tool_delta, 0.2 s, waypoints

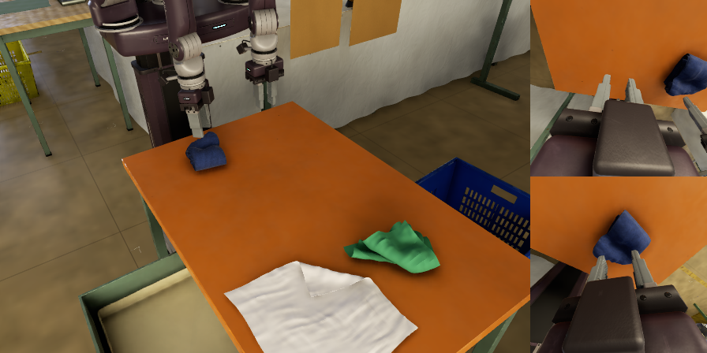R -189 584 962, 6 100 -5, -23 -4 -97, 45. L -15 559 1054, 0 100 0, -84 0 -54, 30. Base. Camera 1481, -2 62 79, 100 3 0

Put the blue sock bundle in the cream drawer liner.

R505504500501497531500 L500500500 B500500500
